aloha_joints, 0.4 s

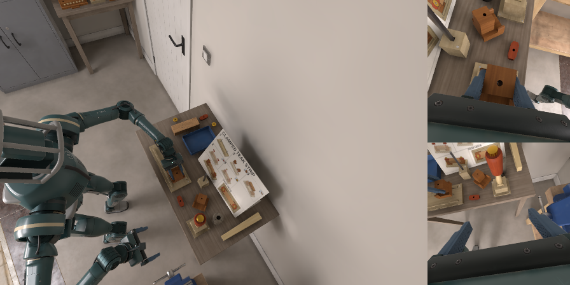R joints 80 90 -67 132 -95 64 22, 418 -304 1085, 57 24 -79, 38 -92 0, 110. L joints 68 32 -78 85 -96 54 -22, 553 41 909, 22 -55 -81, -93 -36 0, 48. Torso joints 416. Base. Camera 559 -412 2189, 16 44 -88, 98 -15 10
[1.185, 0.556, -1.358, 1.476, -1.675, 0.947, -0.387, 0.43, 1.402, 1.573, -1.175, 2.305, -1.653, 1.115, 0.392, 1.00, 0.416, 0.000, 0.000, 0.000]

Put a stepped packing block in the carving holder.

[1.122, 0.534, -1.376, 1.420, -1.697, 0.885, -0.435, 0.34, 1.402, 1.574, -1.175, 2.305, -1.653, 1.115, 0.392, 1.00, 0.416, 0.000, 0.000, 0.000]
